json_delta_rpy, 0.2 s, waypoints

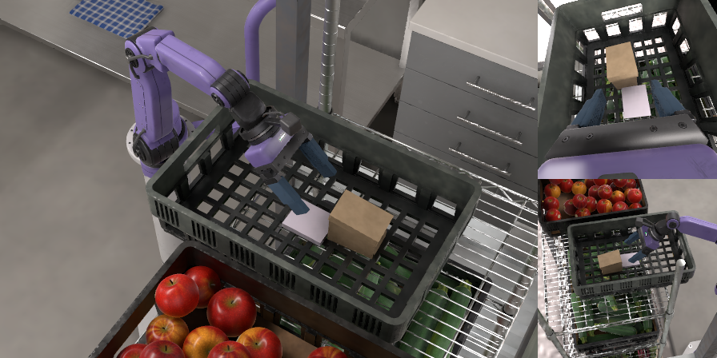R 502 217 98, 52 51 -69, 70 -71 0, 80. Camera 1259 -33 1147, -60 14 -79, 23 97 0

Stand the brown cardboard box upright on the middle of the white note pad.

{"arm": {"position": {"x": 17.1, "y": 21.1, "z": 3.2}, "rotation": {"roll": -0.7, "pitch": 0.9, "yaw": 1.3}}}
